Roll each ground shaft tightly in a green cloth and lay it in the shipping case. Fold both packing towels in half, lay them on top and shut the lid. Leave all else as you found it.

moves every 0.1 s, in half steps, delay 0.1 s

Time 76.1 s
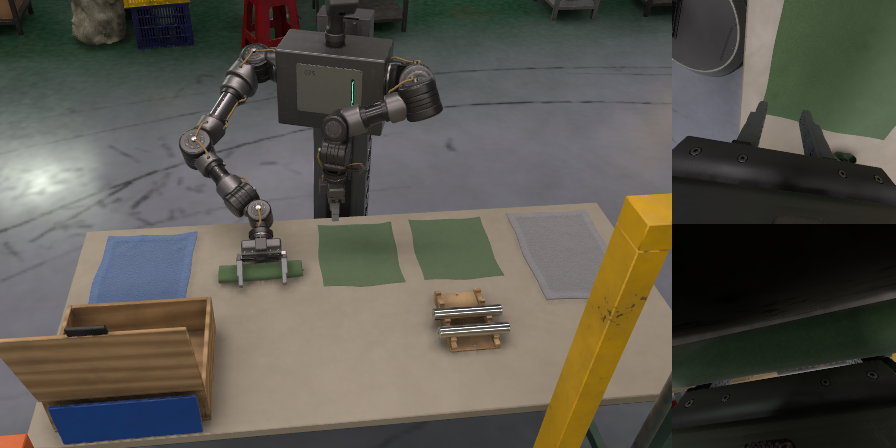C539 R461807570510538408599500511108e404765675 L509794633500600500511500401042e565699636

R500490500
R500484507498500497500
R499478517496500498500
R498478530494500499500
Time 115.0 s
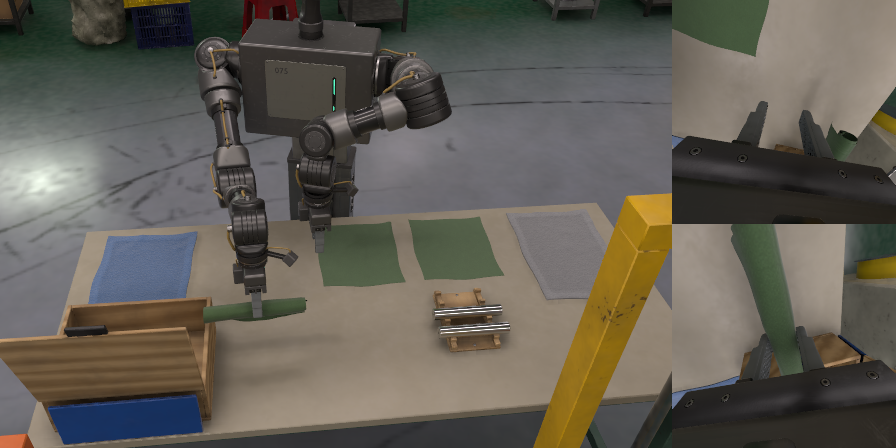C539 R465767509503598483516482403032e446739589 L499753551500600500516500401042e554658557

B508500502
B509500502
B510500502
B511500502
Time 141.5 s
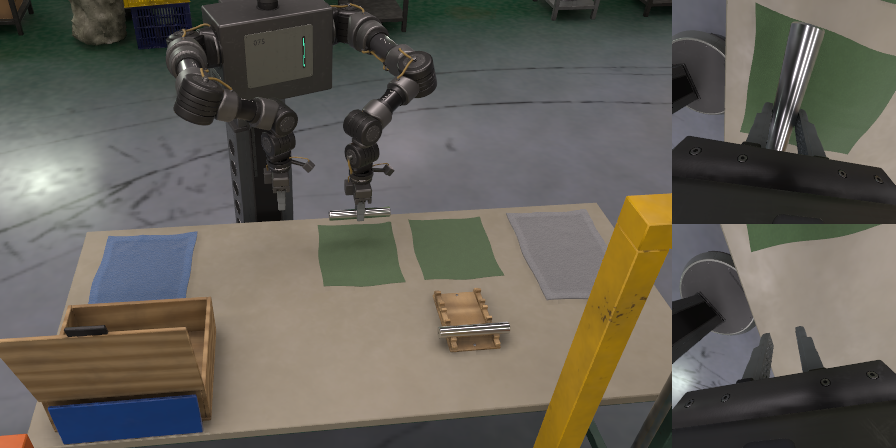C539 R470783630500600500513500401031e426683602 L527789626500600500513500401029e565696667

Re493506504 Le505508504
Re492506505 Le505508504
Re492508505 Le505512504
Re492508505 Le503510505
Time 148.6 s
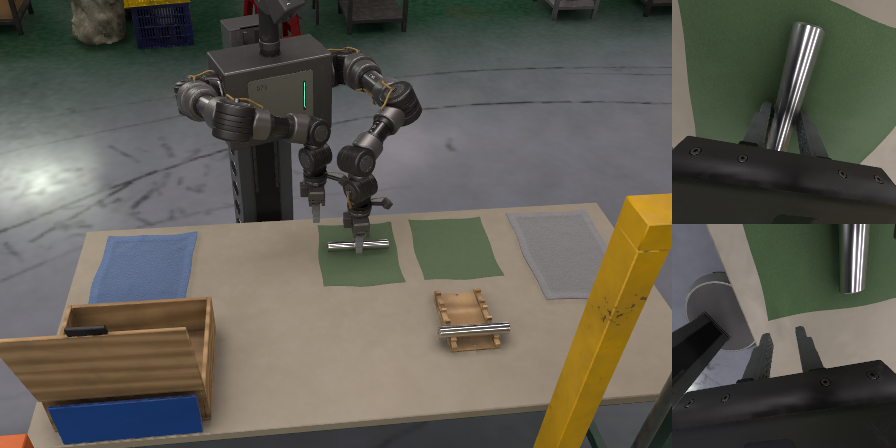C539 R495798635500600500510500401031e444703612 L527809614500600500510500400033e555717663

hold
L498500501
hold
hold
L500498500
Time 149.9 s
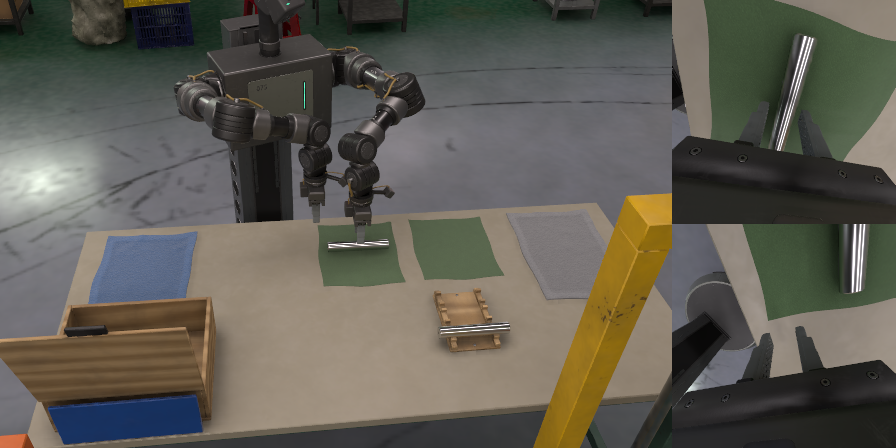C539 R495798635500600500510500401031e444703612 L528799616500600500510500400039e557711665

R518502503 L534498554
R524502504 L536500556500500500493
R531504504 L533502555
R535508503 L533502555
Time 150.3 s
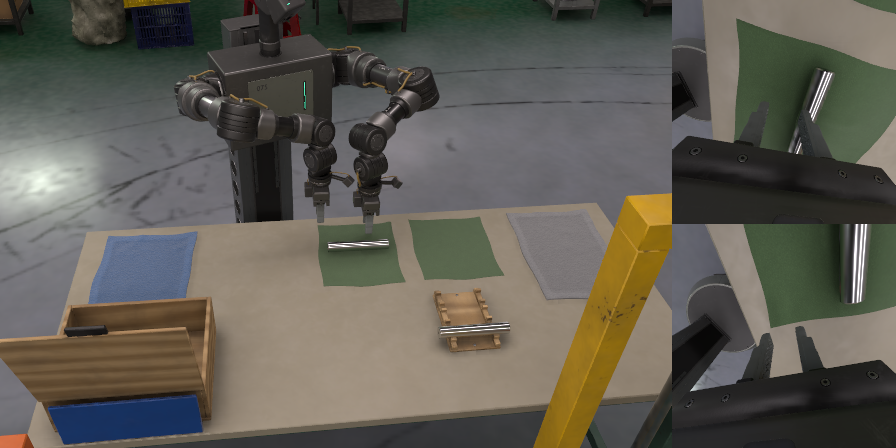C539 R499799635500600500510500401031e447704614 L535799626500600499510499400038e568709671

R535516503 L533506555e546494535
R531524504 L532512551
R519532504 L524526542
R508534502 L516536528
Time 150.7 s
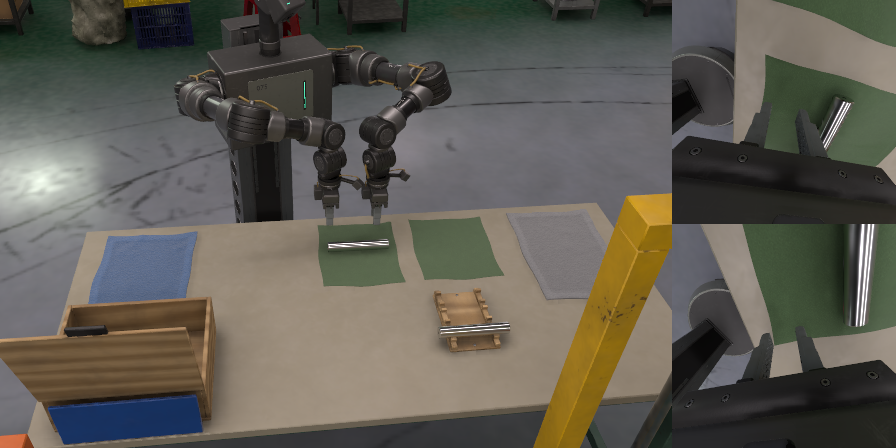C539 R506802636500600500510500401031e453707617 L541800637500600499510499400032e578708678

R502532499 L508540512
R499526498 L501534502
R500518500 L500526500
R500512500 L500516500
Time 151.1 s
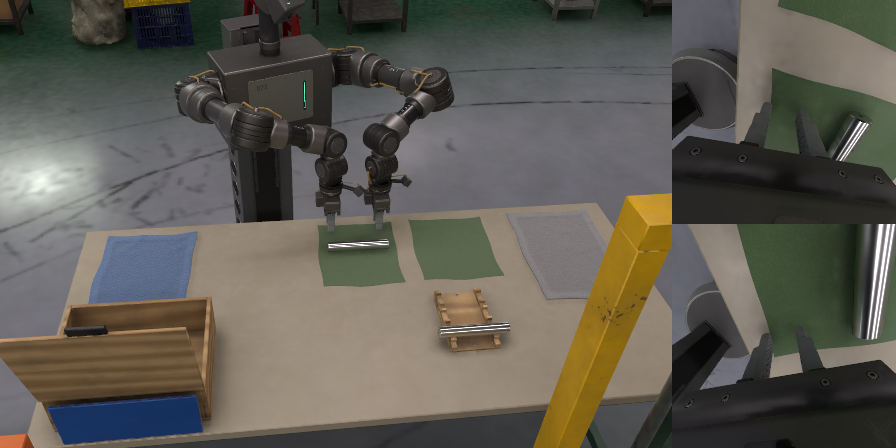C539 R506808636500600500510500401031e455712617 L542808639500600500510500400032e581713679

L500508500500498500500
hold
hold
hold
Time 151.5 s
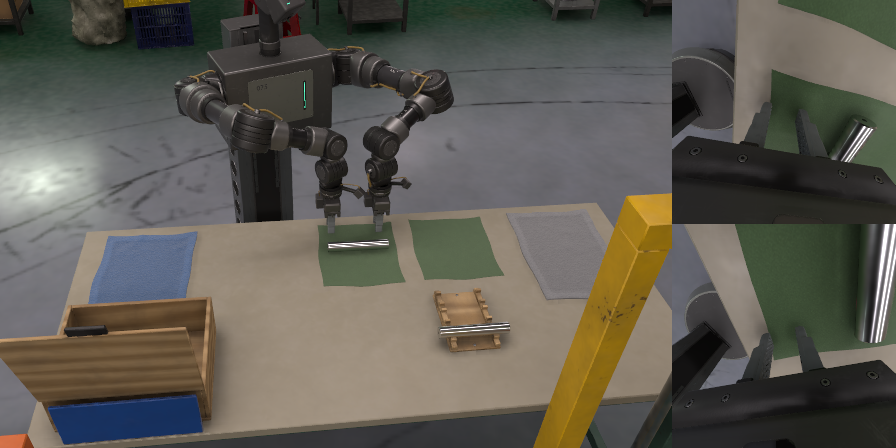C539 R507809636500600500510500401031e455713616 L542809639500600500511500401032e581715679

R500502500 L499502498
R499504498 L500504496
R499508498 L501508494
R499508498 L501510497
R500508500 L500510500500500500497
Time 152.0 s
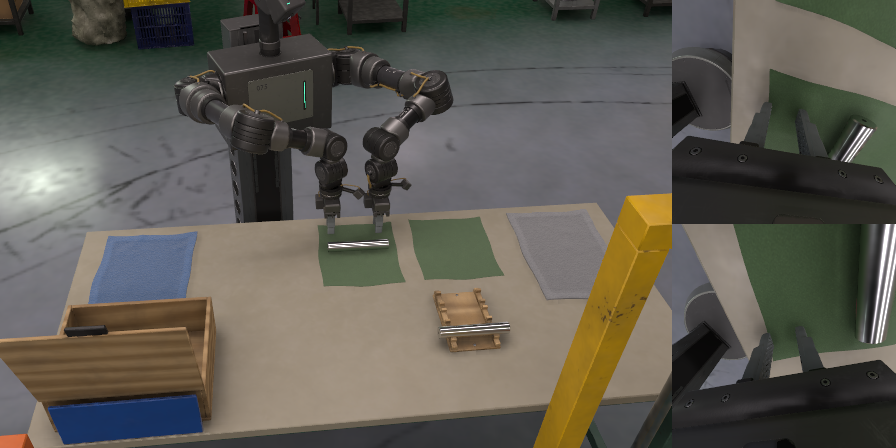C539 R506810636500600500510500401031e455713616 L542810638500600500511500401032e580716678

R500508500 L500508500500500500509
L500508500500500500490
R500508500500500500496 L502506499500500500496
R502506499 L501506497
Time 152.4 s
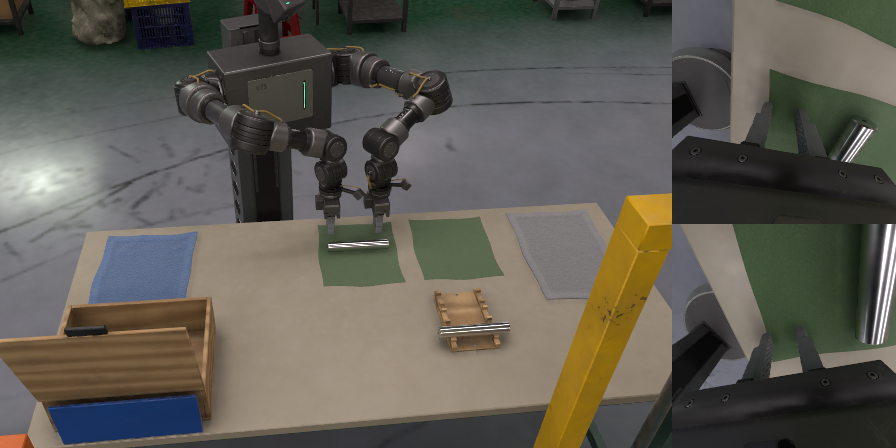C539 R506811636500600500510500401031e455714616 L542810638500600500511500401031e580716678

R501506494500500500490 L501506494500500500496
R501506494500500500490 L502506492
R500506493500500500497 L502506492499500498492
R500506493 L503504493
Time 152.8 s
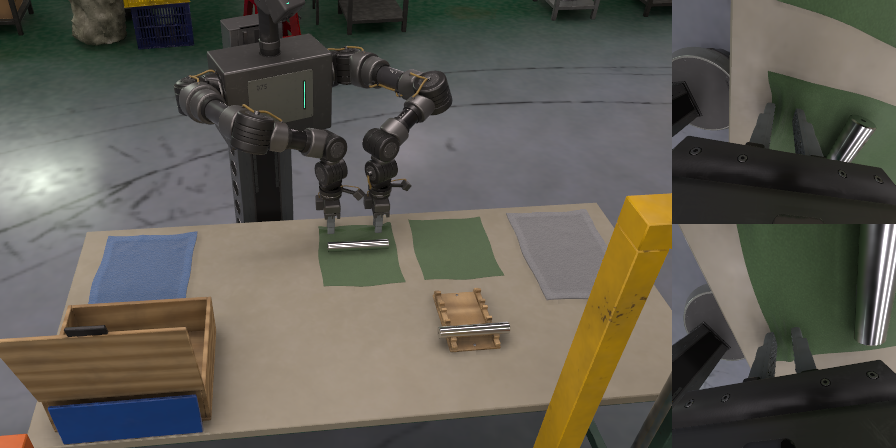C539 R507811635500600500510500401021e455714616 L542810638500600500511500401022e580716678

R500506493500500500494 L503506493500500500496
R500506493 L503506493
R500506493500500500496 L501506494498500501495
R502506492 L500506493
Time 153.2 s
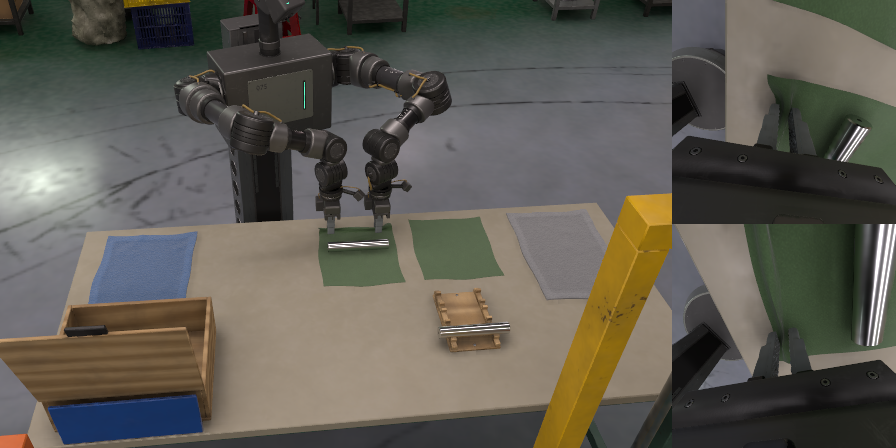C539 R507811634500600500510500401014e455714616 L543810637500600500511500401014e579716678

R501506490500500500495 L502506492500500500495
R501506490498500501495 L501506490
R499506491 L502506492
R500506493 L501506494
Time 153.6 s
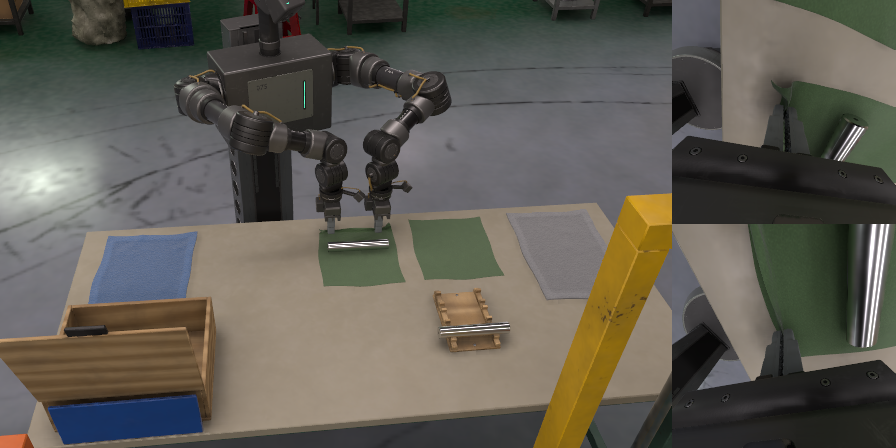C539 R507811633500600500510500401002e455714616 L543810635500600500511500401004e579716677

R500506496500500500500
hold
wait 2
R500502496 L501502497
R500498493 L502496496
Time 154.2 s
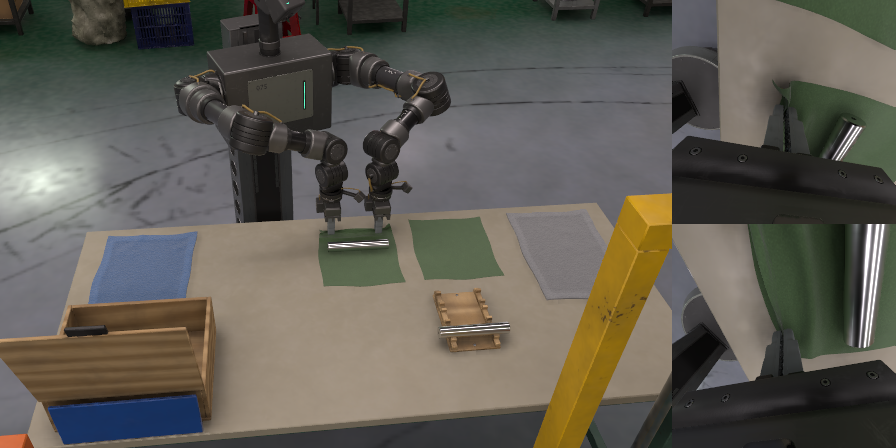C539 R507811632500600500510500401002e455714616 L543810635500600500511500401004e579716677

R501490490 L501488494500502500500
R501480490501500502500 L501478494
R501474490 L500472493
R500472488 L501472490
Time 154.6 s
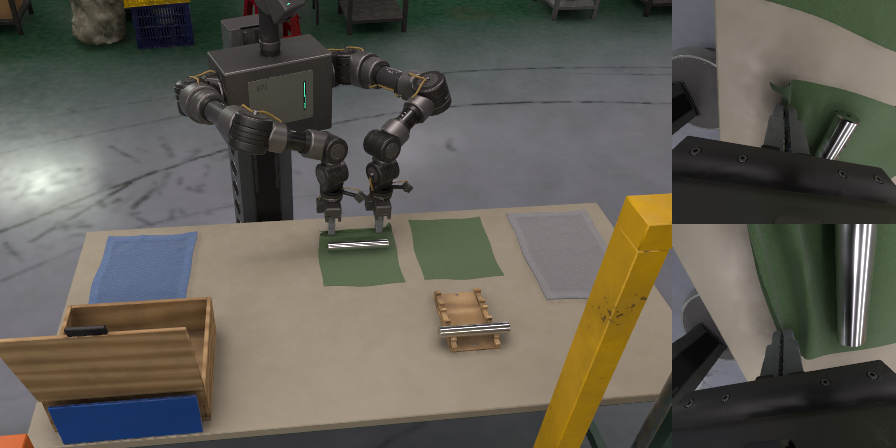C539 R507809631500600500510500401002e454713616 L543808634500600500510500400004e578715677

R500472486 L502474485
R501474483 L503474482
R502474480 L502474480
R500476478 L502476480
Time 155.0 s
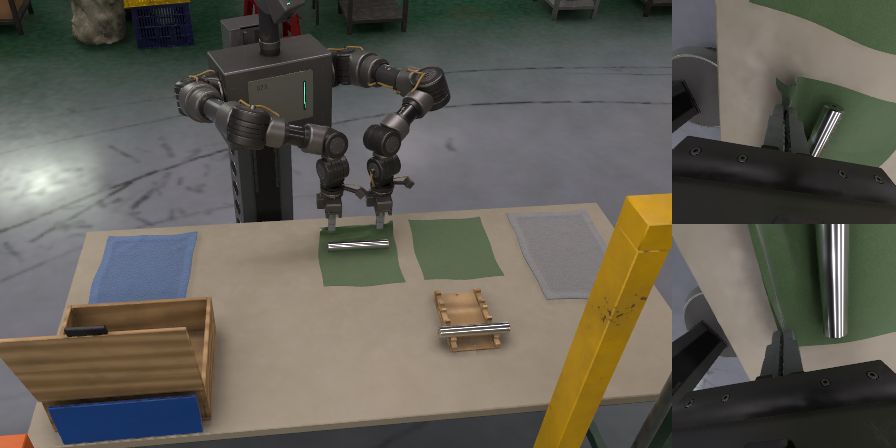C539 R507803628500600500510500401002e453709616 L543803631500600500510500400004e577711677

R502478477 L502478477
R501480476 L503480475
R502482473 L503484472
R502486470 L503488472
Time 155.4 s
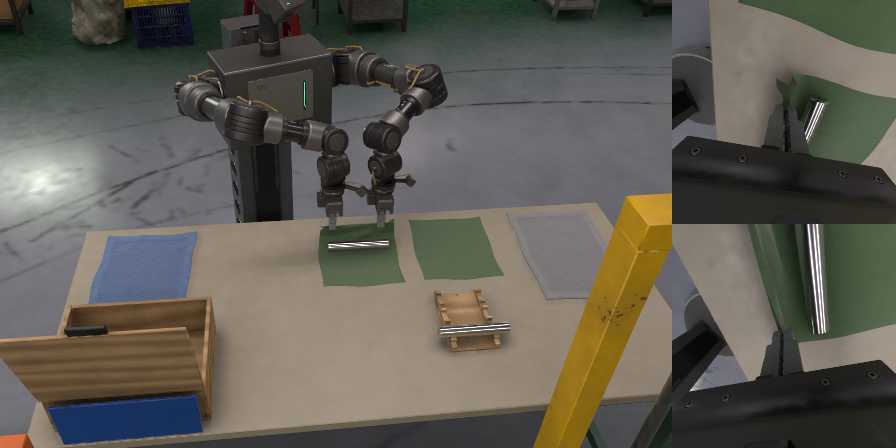C539 R508799623500600500510500401002e452706616 L544798627500600500510500400004e574709675

R502490470 L503490472499500498500
R502490470 L502490470
R504494469 L502496470
R502500470 L504500469
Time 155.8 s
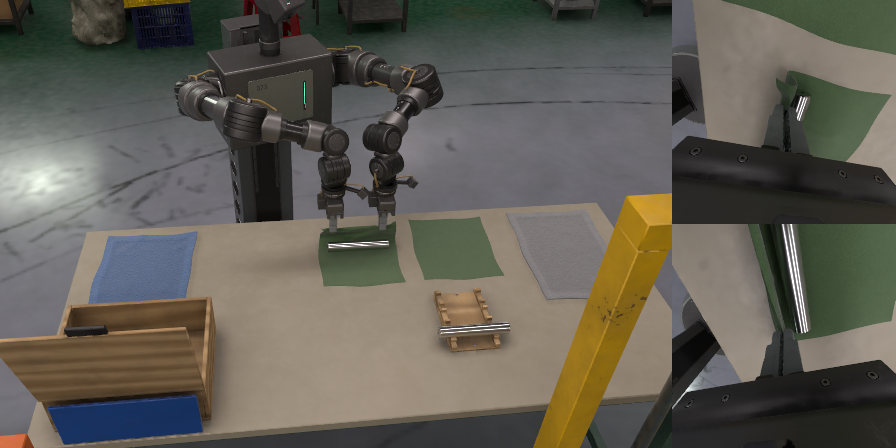C539 R508796617499600500510500401002e451705616 L544796621500600500510500401004e570708673

R504506469 L504506469
R504510469 L502510470
R502512470 L503514472
R502516473 L504516473
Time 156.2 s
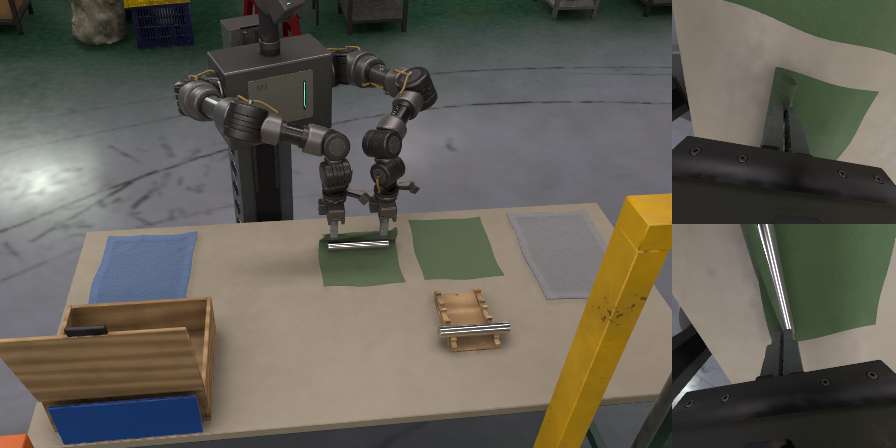C539 R509797611499600500510500401002e452706616 L545797615500600500510500400004e566709669

R501520476 L504518476
R502524480 L502522480
R502524485e506512501 L502524485
R501524490 L501522490
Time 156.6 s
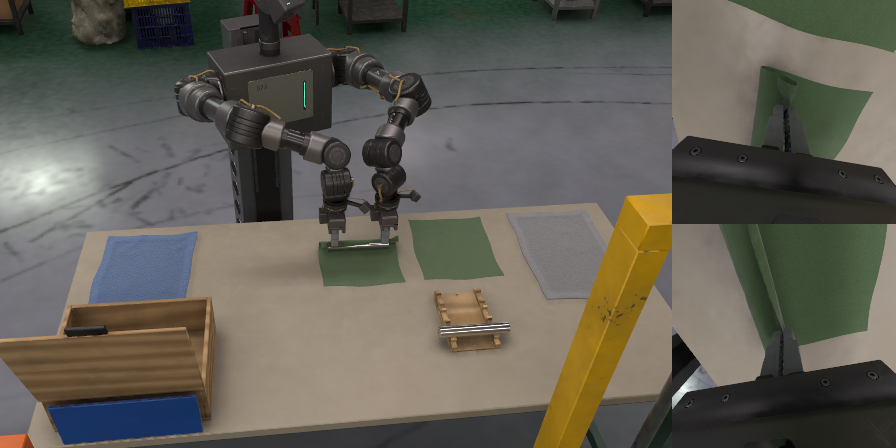C539 R510801606499600501510501401002e453709616 L545800610500600500510500400004e561713666

R501518494 L501518494
R499512498 L502514499
R499506498 L500508500
hold
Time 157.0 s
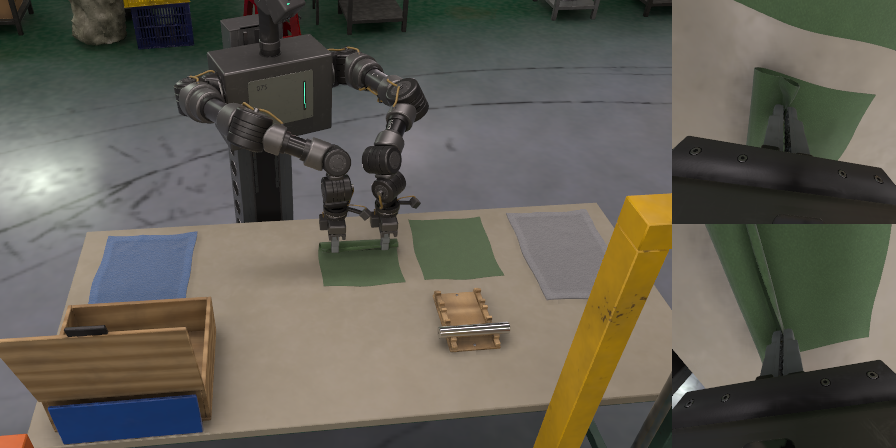C539 R510805605499600500510500401002e454711616 L546804608501600500510500400004e560716665

R500500500
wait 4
L502500499
hold
hold
hold
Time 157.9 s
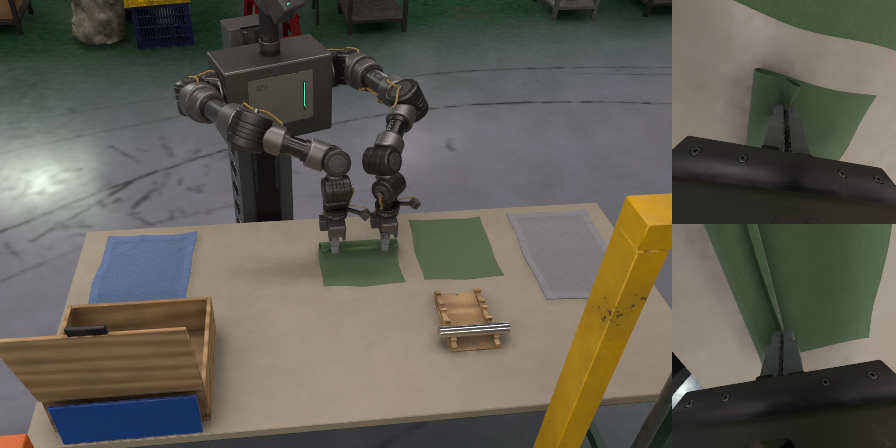C539 R510805605500600500510500401002e454712616 L546805608500600500510500400004e560716665

R501500497500500500510 L501500497500500500510
R500500493500500500520 L500500493500500500518
R500500488 L501498490
R500498488 L501498490
R502496492 L501496490
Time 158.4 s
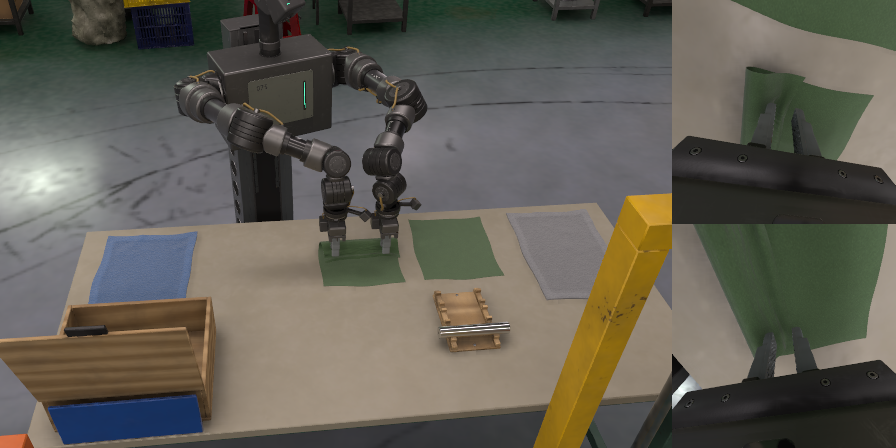C539 R510805603500600500510500401022e454712616 L546805607500600500510500401022e559716664

R501494494 L500496493
R500492496 L500492496
R500490496499500498507 L499490498500500500507
R501484497 L499484498
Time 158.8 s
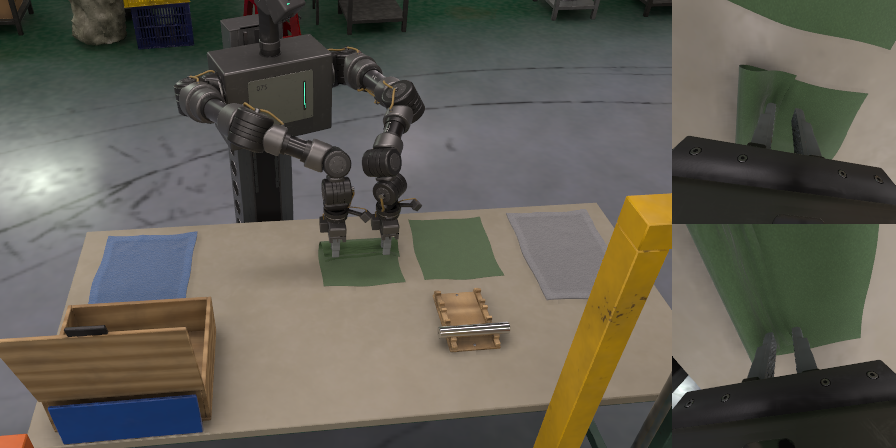C539 R510804602499600500510500401022e454711616 L546804605500600500510500401022e557716664

R501478502499500498516 L498480501501500502516
R499480513 L498482511
R498488523500500500507 L496490524500500500523
R498496530 L496494531
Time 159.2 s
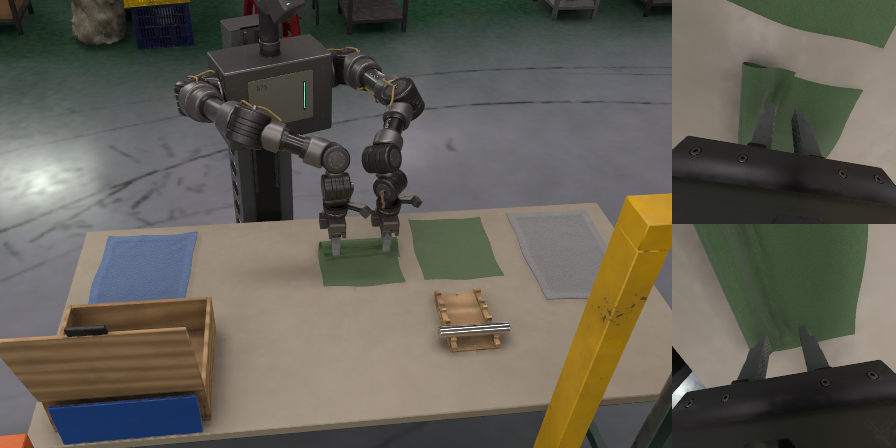C539 R510800602501600500510500401038e453709616 L546800606500600500510500401022e557714664

R497500533500500500507 L498498530500500500527e531486518
R496506531 L498504530e527490516
R495512525 L496512527
R498522515 L497522518
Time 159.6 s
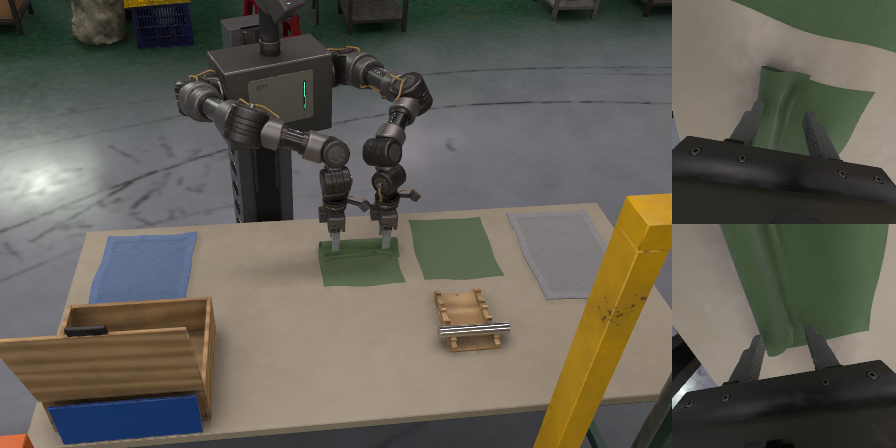C539 R509800608501600500510499401052e452708615 L545800612500600500510500400052e563712668

R501528509 L498528508
R501530502 L501530502
R500526500 L500526500
R498520501 L500520500
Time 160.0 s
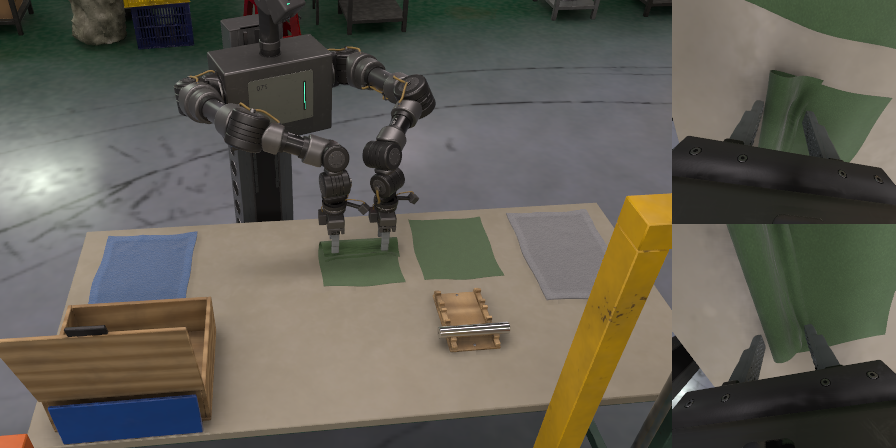C539 R509805610501600500510500401052e452712615 L545805614500600500510500400052e565715668

R498514501 L500514500
hold
hold
hold
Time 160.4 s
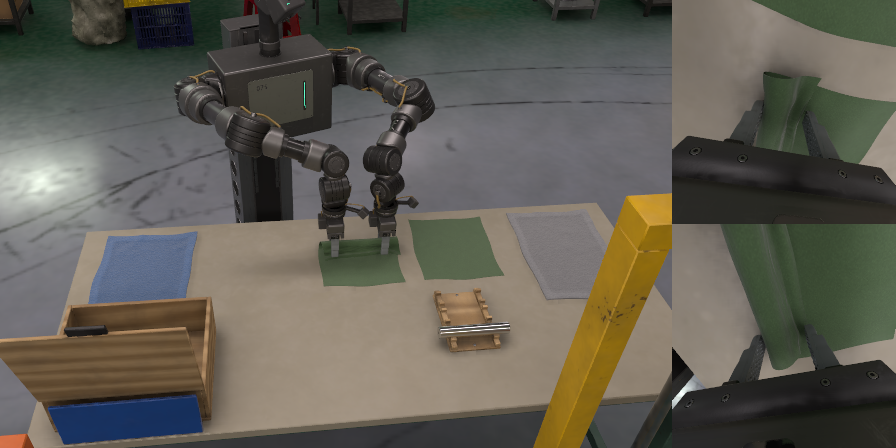C539 R509808610501600500510500401052e452714614 L545808614500600500510500401052e565717668

R500500500500500500492 L498500501500500500492
hold
hold
hold
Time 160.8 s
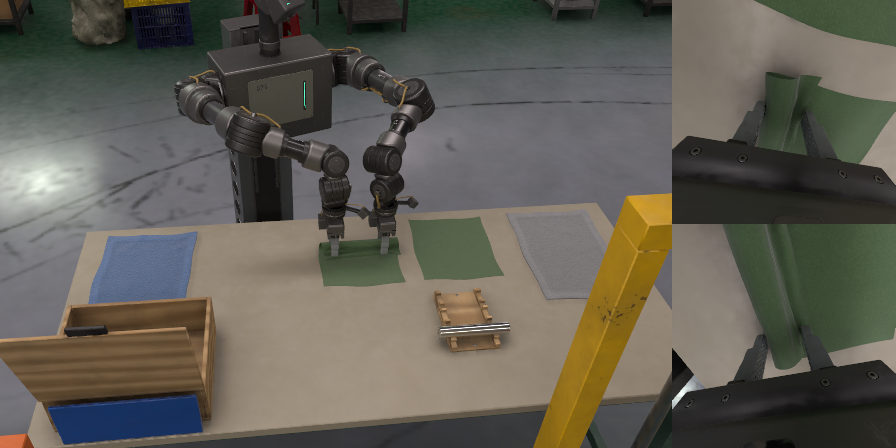C539 R509808610501600500510500401044e452714614 L545808614500600500510500401044e565717668

R500500500500500500492 L500500500500500500492
hold
hold
hold
